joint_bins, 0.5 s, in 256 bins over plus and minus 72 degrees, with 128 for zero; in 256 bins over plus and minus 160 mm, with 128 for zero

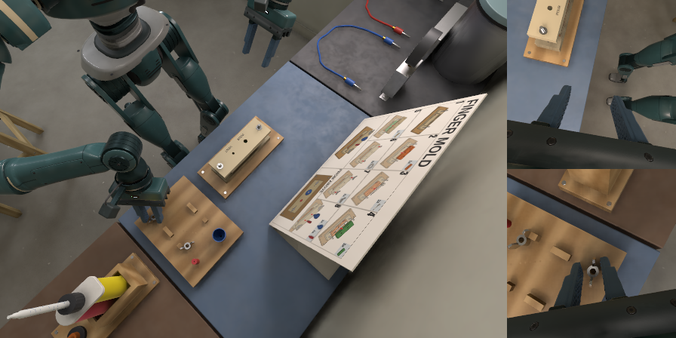R joints 25 58 -42 121 -147 101 100, 403 -353 43, 25 -37 -89, -83 -56 1, 26. L joints 81 58 -87 120 -79 64 -37, 375 120 150, -5 -49 -87, -100 10 0, 56. Torso joints 452. Base. Camera 674 -281 672, -22 26 -94, 80 59 -2

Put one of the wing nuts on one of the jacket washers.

127 128 128 128 128 127 128 22 128 128 128 128 128 128 128 131 128 128 128 128
